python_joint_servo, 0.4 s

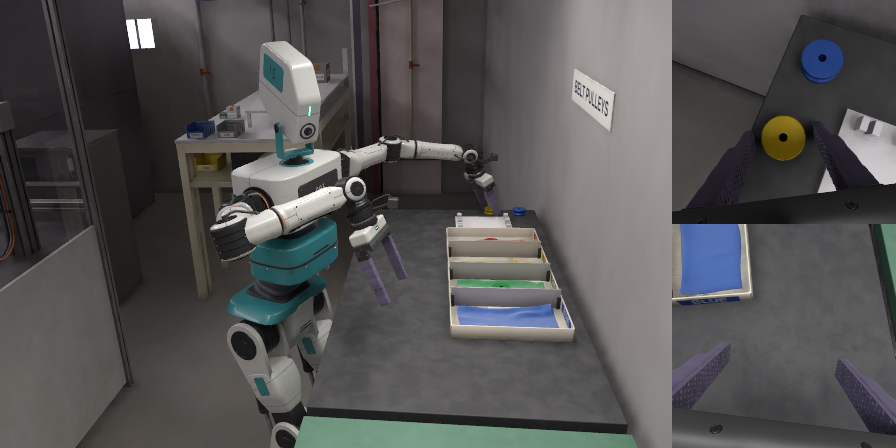R joints 107 54 -89 118 -93 85 55, 481 -203 166, 38 6 -92, 16 -99 0, 128. L joints 85 87 -94 54 -94 60 23, 389 812 18, 24 33 -91, 80 -60 0, 70. Torso joints 372. Base. Camera 1093 -1391 844, -51 78 -36, 85 53 -5
right.servo_j([1.868, 0.941, -1.552, 2.057, -1.623, 1.490, 0.967])
right.gripper.move(0.128)
left.servo_j([1.482, 1.515, -1.642, 0.948, -1.646, 1.050, 0.406])
left.gripper.move(0.070)
torso.move(0.372)
base.move(0.000, 0.000, 0.000)

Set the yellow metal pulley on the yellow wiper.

right.servo_j([1.868, 0.940, -1.552, 2.056, -1.623, 1.490, 0.967])
left.gripper.move(0.040)
